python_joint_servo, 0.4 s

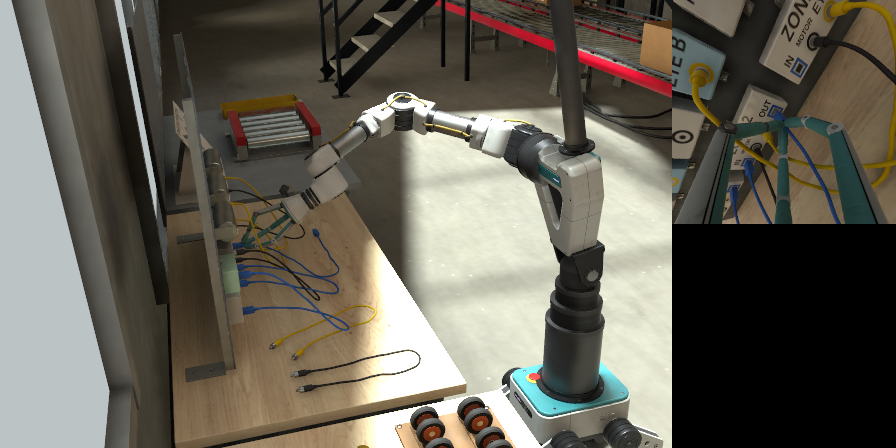R joints 118 46 -115 85 -135 36 72, 890 -264 89, 88 1 -47, -47 3 -88, 3, tips 0 -6 198, 8 3 199, -8 3 199. Torso joints 210. Base. Camera 1006 1561 986, -18 -88 -43, -97 23 -7
arm.servo_j([2.057, 0.803, -2.013, 1.480, -2.350, 0.634, 1.249])
arm.gripper.move(0.003)
arm.move_thumb(0.000, -0.006, 0.198)
arm.move_index(0.008, 0.003, 0.199)
arm.move_middle(-0.008, 0.003, 0.199)
torso.move(0.210)
base.move(0.000, 0.000, 0.000)

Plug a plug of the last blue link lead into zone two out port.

arm.servo_j([2.051, 0.791, -2.013, 1.454, -2.339, 0.622, 1.237])
arm.gripper.move(0.000)
arm.move_index(0.002, 0.001, 0.197)
arm.move_middle(-0.001, 0.000, 0.197)
